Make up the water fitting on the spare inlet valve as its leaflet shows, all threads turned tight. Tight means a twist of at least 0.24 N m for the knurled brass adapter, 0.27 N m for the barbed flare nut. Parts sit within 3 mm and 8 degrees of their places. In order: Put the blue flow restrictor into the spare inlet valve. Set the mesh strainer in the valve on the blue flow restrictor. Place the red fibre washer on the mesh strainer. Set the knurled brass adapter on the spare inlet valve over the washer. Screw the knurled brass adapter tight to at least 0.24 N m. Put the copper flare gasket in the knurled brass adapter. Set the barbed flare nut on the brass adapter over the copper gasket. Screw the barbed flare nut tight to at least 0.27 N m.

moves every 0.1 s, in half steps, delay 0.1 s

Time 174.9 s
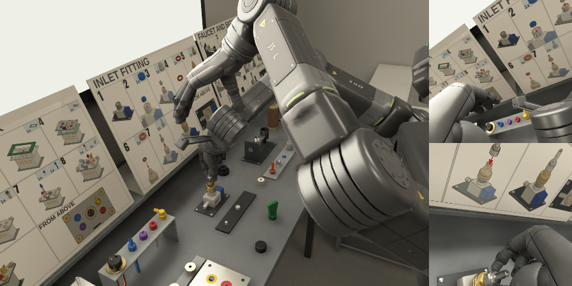C532 R490637435500600500465500594003t512535624i519561624m506545572r491540565l479540558e555578466 L496574398500600500597500477096t515512623i521394624m504394625r487393622l472396602e537562324

Rt504499500i497503501
Rt502496500i497505500
Rt501495500i498507500
Rt499496500i501505500
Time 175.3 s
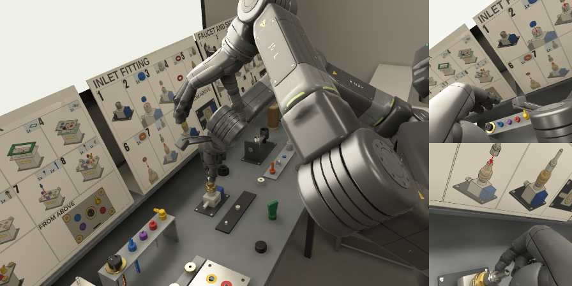C532 R490637435500600500465500594008t516531624i515565624m506545572r491540565l479540558e555578466 L496574398500600500597500477096t515512623i521394624m504394625r487393622l472396602e537562324

Rt493499500i507502500
Rt487503500i512497500
Rt486507500i513494500
Rt492508500i508493500
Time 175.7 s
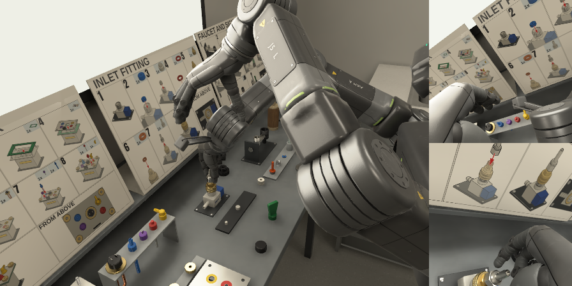C532 R490637435500600500465500594010t506531624i525567624m506545572r491540565l479540558e555578466 L496574398500600500597500477096t515512623i521394624m504394625r487393622l472396602e537562324

Rt501510499i500491499
Rt509513498i494487497
Rt511513497i493486495
Rt512507499i495491497
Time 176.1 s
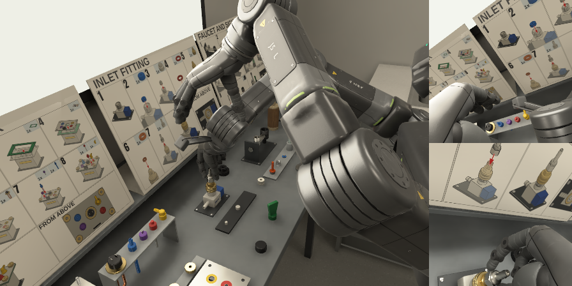C532 R490637435500600500465500594000t504540624i527558624m506545572r491540565l479540558e555578466 L496574398500600500597500477096t515512623i521394624m504394625r487393622l472396602e537562324

Rt512507499
Rt512508498i495492496
Rt512509497
Rt512510495i495490495
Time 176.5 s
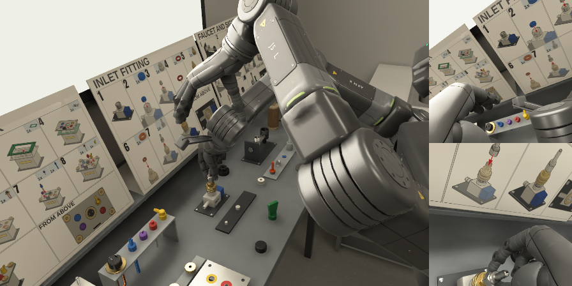C532 R490637435500600500465500594000t507538624i524559624m506545572r491540565l479540558e555577466 L496574398500600500597500477096t515512623i521394624m504394625r487393622l472396602e537562324

Rt511512495i495490496
Rt511513495
Ri497488496
Rt508515495
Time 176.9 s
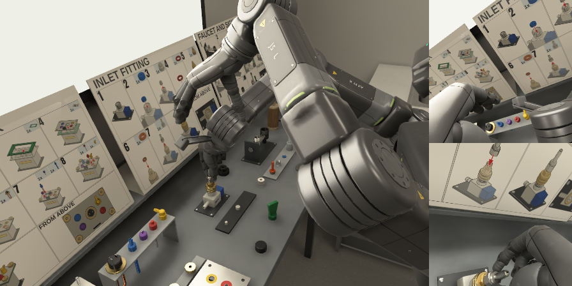C532 R490637435500600500465500594003t513534624i518561624m506545572r491540565l479540558e555578466 L496574398500600500597500477096t515512623i521394624m504394625r487393622l472396602e537562324

Rt503498500i498504500
Rt501495500i499507500
Rt500494500
R501500501t495497499i504504500
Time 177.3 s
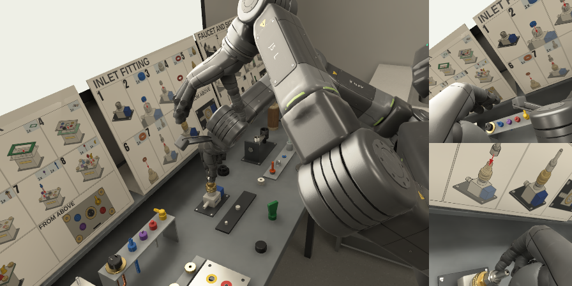C532 R490637435500600500465500594009t517531624i515566624m506545572r491540565l479540558e555578466 L495574398500600500597500477096t515512623i521394624m504394625r487393622l472396602e537562324

Rt489501500i510499500
Rt485505500i513495500
Rt488507500i511493500
Rt497509499i504492499
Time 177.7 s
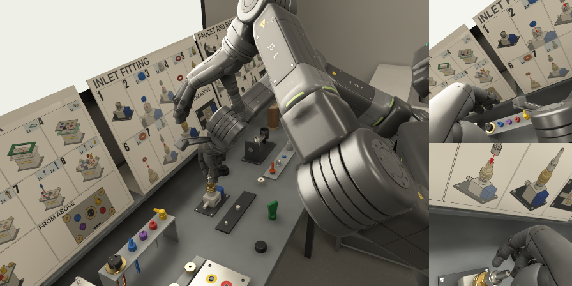C532 R490637435500600500465500594008t503532624i527565624m506545572r491540565l479540558e555578466 L496574398500600500597500477096t515512623i521394624m504394625r487393622l472396602e537562324

Rt506512499i496489498
Rt512514498i493486496
Rt513508499i495491497
Ri495492497
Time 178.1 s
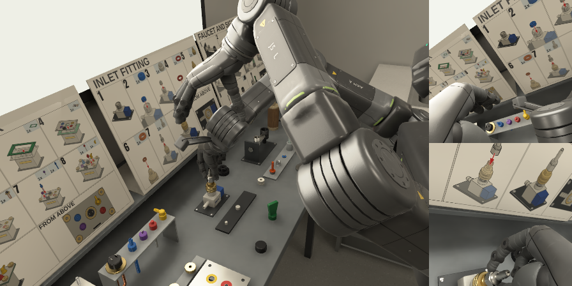C532 R490637435500600500465500594000t504540624i527557624m506545572r491540565l479540558e555578466 L496574398500600500597500477096t515512623i521394624m504394625r487393622l472396602e537562324

Rt512508498
Rt512509497i495491496
Rt511511496i495491496
Rt512512495i495490495
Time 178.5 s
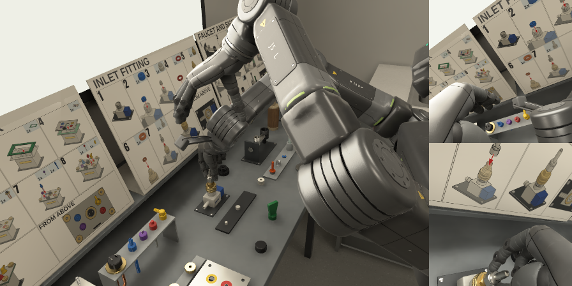C532 R490637435500600500465500594001t508536624i524559624m506545572r491540565l479540558e555578466 L496574398500600500597500477096t515512623i521394624m504394625r487393622l472396602e537562324

Ri496489495
Rt511515494i497488495
hold
Rt504499500i498503501
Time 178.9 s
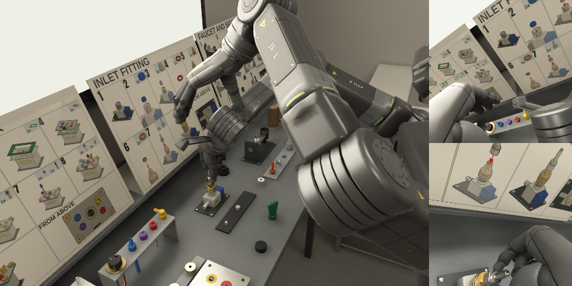C532 R490637435500600501465500594004t514534624i517561624m506545572r491540565l479540558e555578466 L496574398500600500597500477096t515512623i521394624m504394625r487393622l472396602e537562324

Rt502496500i499506501
Rt501495500i499507501
Rt498497500i502505500
Rt492499500i508501500
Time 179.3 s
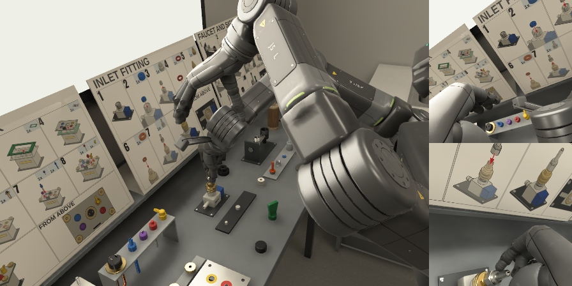C532 R489637435500600500465500594011t516529624i515567625m506545572r491540565l479540558e554578466 L495574398500600500597500477096t515512623i521394624m504394625r487393622l472396602e537562324

Rt486504500i512497500
Rt486507500i512494500
Rt493508499i506493499
Rt503511499i499490498
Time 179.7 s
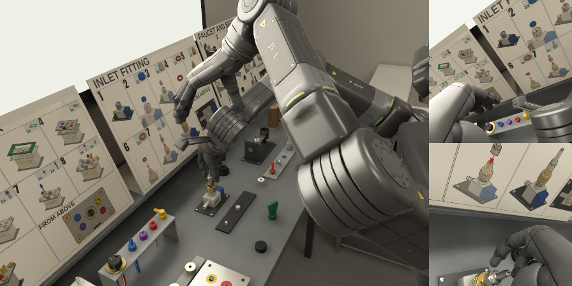C532 R490637435500600500465500594006t501533625i529564625m506545572r491540565l479540558e555578466 L496574398500600500597500477096t515512623i521394624m504394625r487393622l472396602e537562324

Rt510514498i494487496
Rt511513498i493486496
Rt512508499i496492498
Rt512508498i496492497
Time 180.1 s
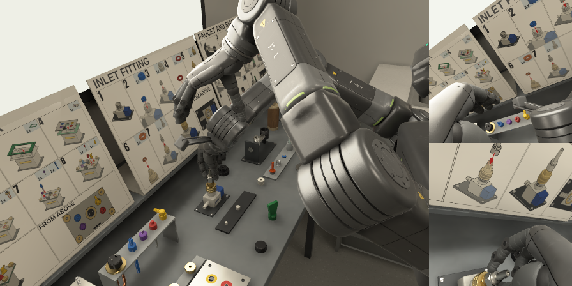C532 R489637435500600500465500594000t504540624i526557624m506545572r491540565l479540558e555578466 L496574398500600500597500477096t515512623i521394624m504394625r487393622l472396602e537562324

Rt512508497i495492496
Rt512509496
Rt512511495i495491495
Rt512513495i496490495
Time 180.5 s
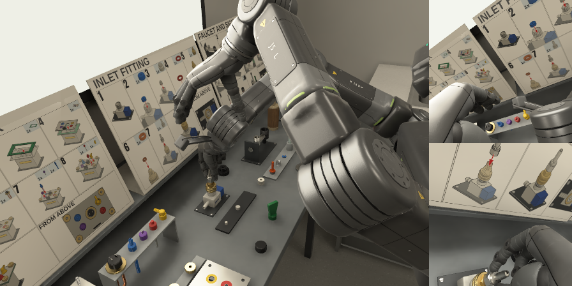C532 R489637435500600500465500594001t508536624i523559624m506545572r491540565l479540558e555578466 L496574398500600500597500477096t515512623i521394624m504394625r487393622l472396602e537562324

Rt511514495i496489496
Rt510515495
hold
Rt503497500i498504500
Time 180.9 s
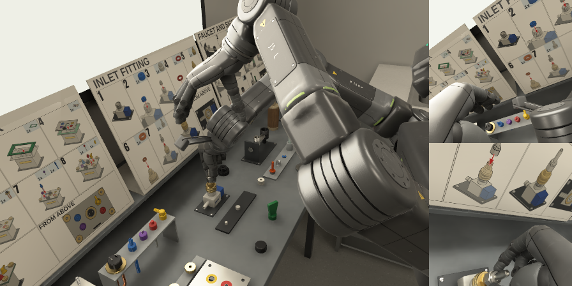C532 R490637435500600500465500594004t515534624i516562624m506545572r491540565l479540558e555578466 L496574398500600500597500477096t515512623i521394624m504394625r487393622l472396602e537562324

Rt502494500i499507500
Rt500495500
Rt494498500i505504500
Rt488502500i511499500
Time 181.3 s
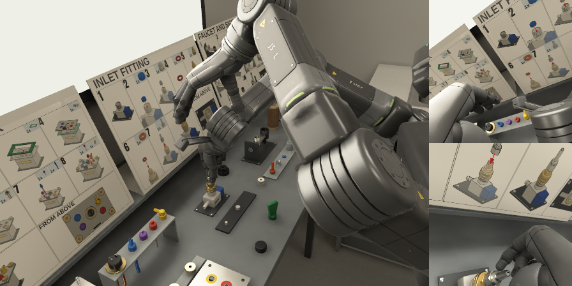C532 R489637435500600500465500594012t516529624i516568624m506545572r491540565l479540558e554578466 L495574398500600500597500477096t515512623i521394624m504394625r487393622l472396602e537562324

Rt486506500i514494500
Rt490507500i509493500
Rt499509499i502491499
Rt507512498i495488497
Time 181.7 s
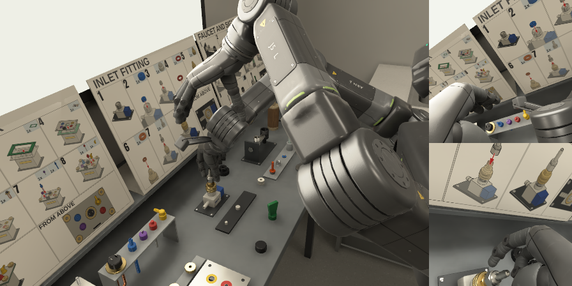C532 R490637435500600500465500594003t501535624i530562624m506545572r491540565l479540558e555578466 L496574398500600500597500477096t515512623i521394624m504394625r487393622l472396602e537562324

Rt511514498i493486496
Rt512508499i495492497
hold
Rt512508498i496492497
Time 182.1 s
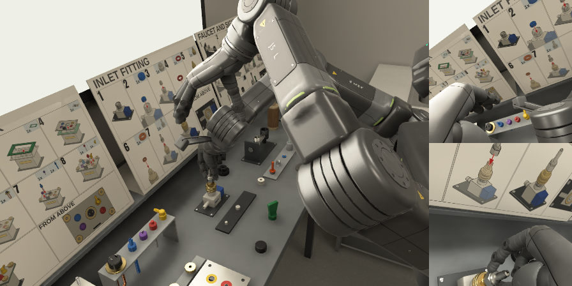C532 R490637435500600500465500594000t505539624i526557624m506545572r491540565l479540558e555578466 L496574398500600500597500477096t515512623i521394624m504394625r487393622l472396602e537562324

Rt512509497i495492496
Rt512510496i494491496
Rt512512495
Rt511513495i496490496
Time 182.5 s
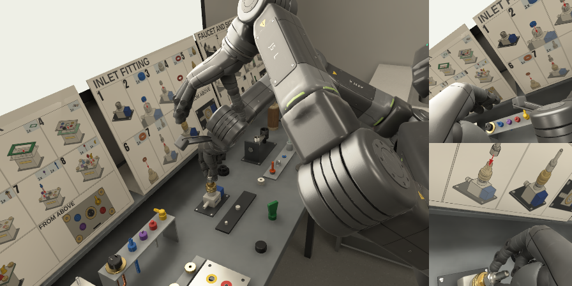C532 R489637435500600500465500594002t509536624i521560624m506545572r491540565l479540558e555578466 L496574398500600500597500477096t515512623i521394624m504394625r487393622l472396602e537562324

Rt510515494
Rt509515494
Rt503498499i497504500
Rt502495500i498506500
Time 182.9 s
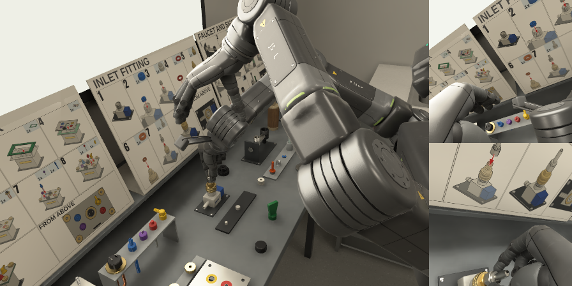C532 R490637435500600500465500594004t516534624i517562624m506545572r491540565l479540558e555578466 L496574398500600500597500477096t515512623i521394624m504394625r487393622l472396602e537562324

Rt501495500i498507500
Rt497497500i503505500
R503498500t490500500i508500500
Rt486504500i513496500
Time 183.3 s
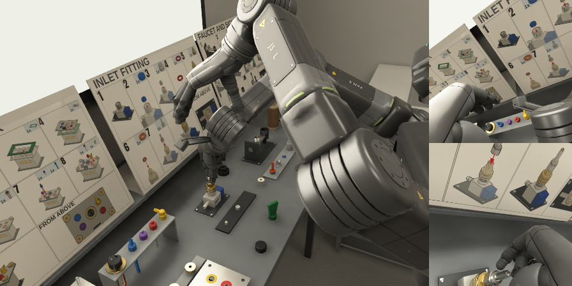C532 R489637435500600500465500594012t515529624i517569624m506545572r491540565l479540558e555578466 L495574398500600500597500477096t515512623i521394624m504394625r487393622l472396602e537562324

Rt487507500i512493500
Rt495508500i505492500
Rt504511499i497489498
Rt511514498i493486496
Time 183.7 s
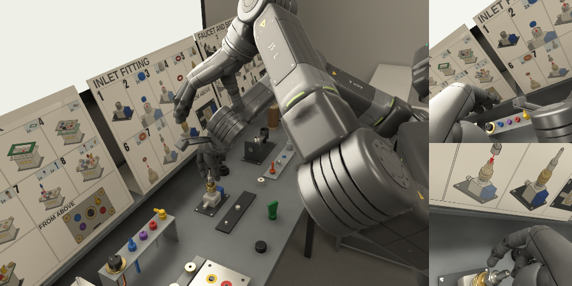C532 R490637435500600500465500594001t501536624i530560624m506545572r491540565l479540558e555578466 L496574398500600500597500477096t515512623i521394624m504394625r487393622l472396602e537562324

Rt513509499i494490497
hold
Rt512508498
Rt511509497i495491496
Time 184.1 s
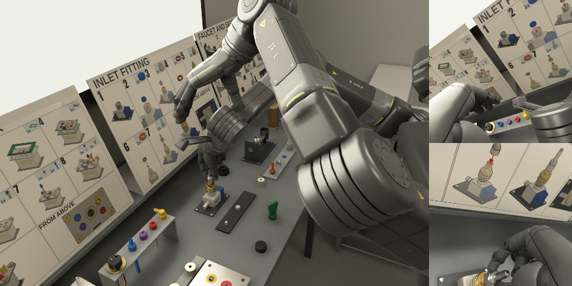C532 R490637435500600500465500594000t506538625i526558624m506545572r491540565l479540558e555578466 L496574398500600500597500477096t515512623i521394624m504394625r487393622l472396602e537562324

Rt511510496i495490495
Rt512512495i495490495
Ri495489495
Rt511514494
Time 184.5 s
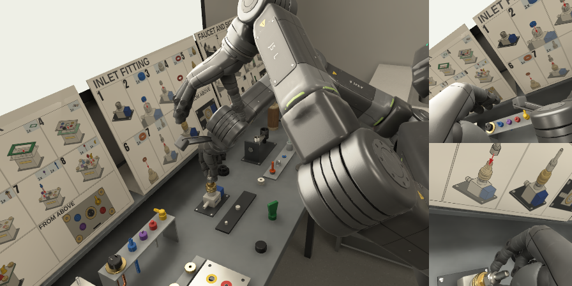C532 R490637435500600500465500594002t510535624i521561624m506545572r491540565l479540558e555578466 L496574398500600500597500477096t515512623i521394624m504394625r487393622l472396602e537562324

hold
Rt503499500i498503501
Rt501497500i498505500
Rt501495500i499507500
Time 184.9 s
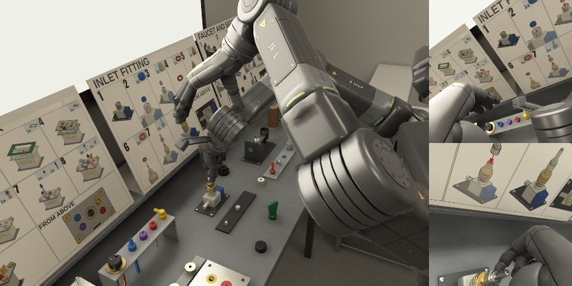C532 R490637435500600500465500594006t516533624i516563625m506545572r491540565l479540558e555578466 L496574398500600500597500477096t515512623i521394624m504394625r487393622l472396602e537562324

Rt499496500i501505500
Rt493499500i507502500
R503498500t487503500i512497500
Rt486507500i513494500
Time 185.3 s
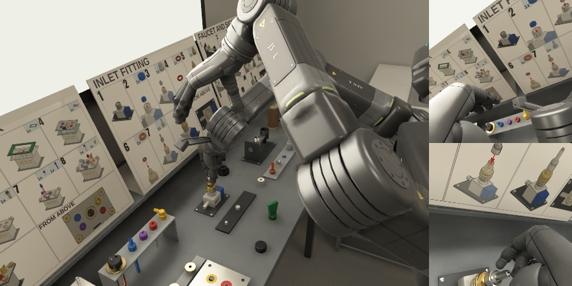C532 R489637435500600500465500594012t512529624i520568624m506545572r491540565l479540558e554578466 L495574398500600500597500477096t515512623i521394624m504394625r487393622l472396602e537562324

Rt492508500i508493500
Rt501510499i500491498
Rt508513498i494487497
Rt511514498i493486496
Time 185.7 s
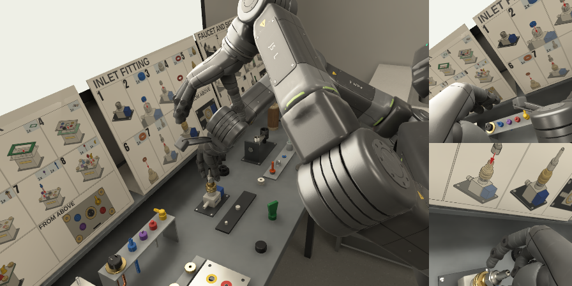C532 R490637435500600500465500594000t503539624i529559623m506545572r491540565l479540558e554578466 L496574398500600500597500477096t515512623i521394624m504394625r487393622l472396602e537562324

Rt512508499i495491497
hold
Rt512508497i495492496
Rt512510497i495491496
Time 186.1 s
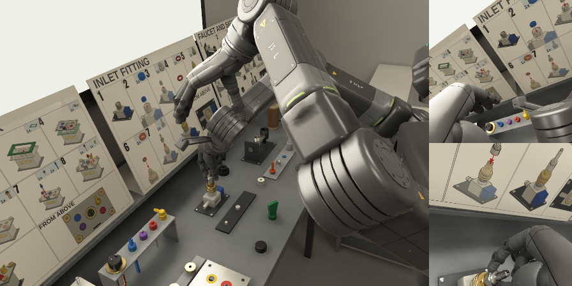C532 R490637435500600500465499594000t506538625i526558624m506545572r491540565l479540558e555578466 L496574398500600500597500477096t515512623i521394624m504394625r487393622l472396602e537562324

Rt512511496i494491496
Rt512512495
Rt512514494i496489495
hold
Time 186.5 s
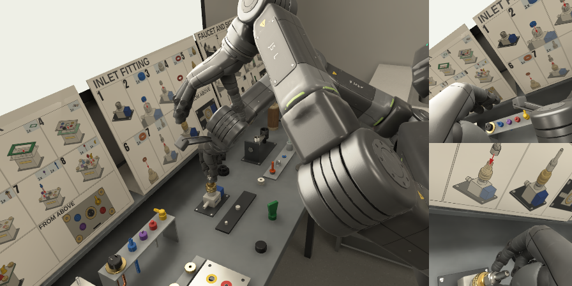C532 R490637435500600500465500594003t511534624i519561624m506545572r491540565l479540558e555578466 L496574398500600500597500477096t515512623i521394624m504394625r487393622l472396602e537562324

hold
Rt502498500i498504501
Rt501495500i498507501
Ri499507500
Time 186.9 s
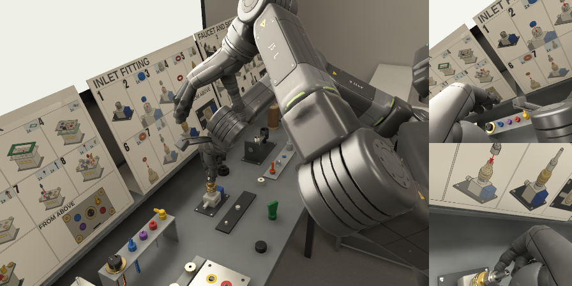C532 R490637435500600500465500594007t516532624i516563624m506545572r491540565l479540558e554578466 L496574398500600500597500477096t515512623i521394624m504394625r487393622l472396602e537562324

Rt496497500i504504500
Rt489501500i510499500
Rt486505500i513495500
Rt488507500i511493500
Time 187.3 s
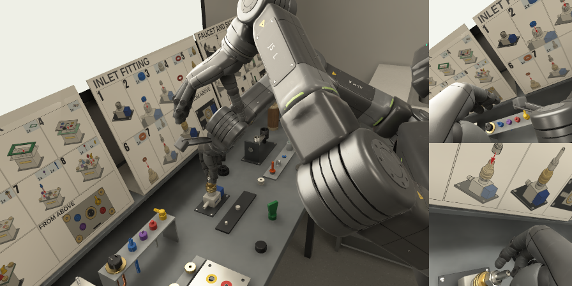C532 R489637435500600500465500594011t508530624i523567625m506545572r491540565l479540558e554578466 L496574398500600500597500477096t515512623i521394624m504394625r487393622l472396602e537562324

Rt497509499i504492499
Rt506512499i496489498
Rt512514498i493486496
Rt512508499i494490497
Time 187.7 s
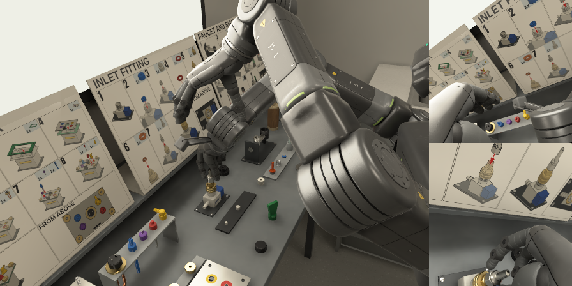C532 R490637435500600500465500594000t503539624i528558624m506545572r491540565l479540558e555578466 L496574398500600500597500477096t515512623i521394624m504394625r487393622l472396602e537562324

Rt512508499i495492497
Rt512508498i495492496
Rt512510497
Rt512511495i496490495
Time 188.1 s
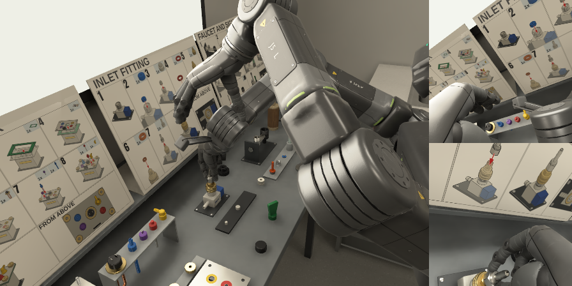C532 R490637435500600500465500594000t507537625i524559624m506545572r491540565l479540558e555578466 L496574398500600500597500477096t515512623i521394624m504394625r487393622l472396602e537562324

Ri495490496
Rt511513494i495489495
Rt511514495i496489496
hold
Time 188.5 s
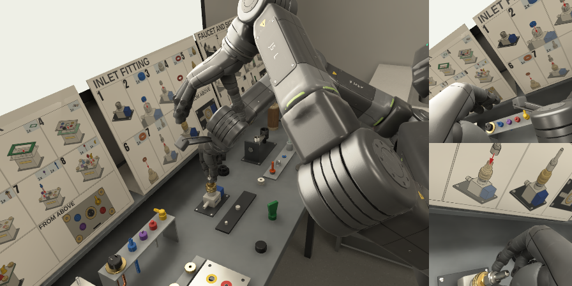C532 R490637435500600500465500594004t512534624i518561624m506545572r491540565l479540558e555578466 L496574398500600500597500477096t515512623i521394624m504394625r487393622l472396602e537562324

Rt503499500i498503501
Rt501496499i498506500
Rt501495500i499507500
Rt498496500i502505500
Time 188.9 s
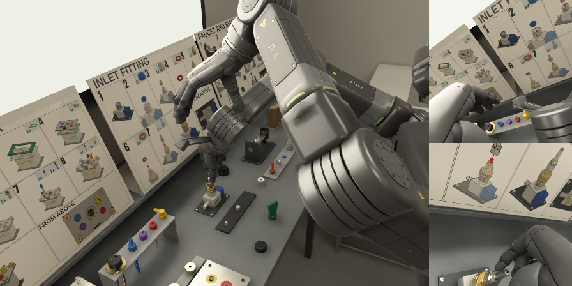C532 R490637435500600500465500594009t516531624i515565624m506545572r491540565l479540558e554578466 L496574398500600500597500477096t515512623i521394624m504394625r487393622l472396602e537562324

Rt492499500i508501500
Rt486504500i512496500
Rt486507500i512493500
Rt493508500i507493500
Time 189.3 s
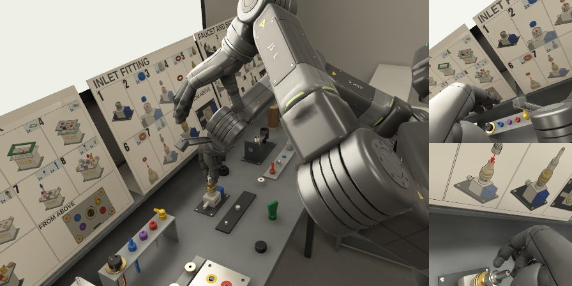C532 R490637435500600500465500594010t505531624i526566625m506545572r491540565l479540558e554578466 L496574398500600500597500477096t515512623i521394624m504394625r487393622l472396602e537562324

Rt503511499i499490498
Rt510514498i494487496
Rt511513497i493487495
Rt512508499i495492497
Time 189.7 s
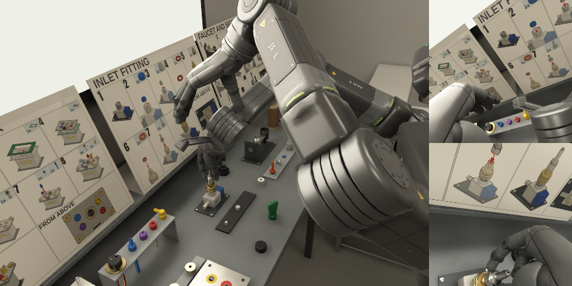C532 R490637435500600500465500594000t504540624i527557623m506545572r491540565l479540558e554578466 L496574398500600500597500477096t515512623i521394624m504394625r487393622l472396602e537562324

Rt512507498
Ri495492497
Rt512510496i495491496
Rt512511496i495491496
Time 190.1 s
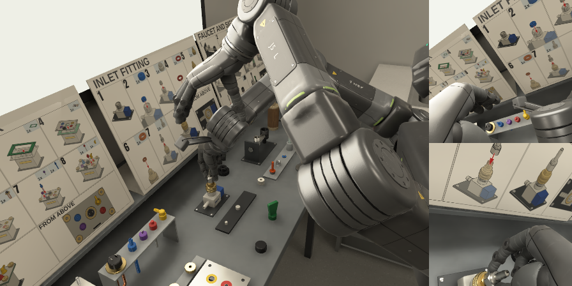C532 R490637435500600500465500594000t507537624i524559624m506545572r491540565l479540558e555578466 L496574398500600500597500477096t515512623i521394624m504394625r487393622l472396602e537562324

Rt512513495i496490495
Ri496489495
Rt510515494
hold
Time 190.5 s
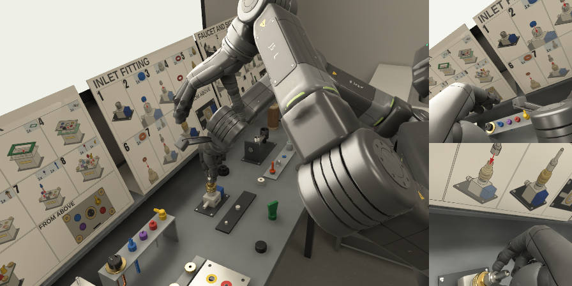C532 R490637435500600500465500594004t513534624i518562624m506545572r491540565l479540558e554578466 L496574398500600500597500477096t515512623i521394624m504394625r487393622l472396602e537562324

Rt502497500i498504501
R501500501t501494500i498507501
Rt499495500i499507500
Rt494497500i505503500
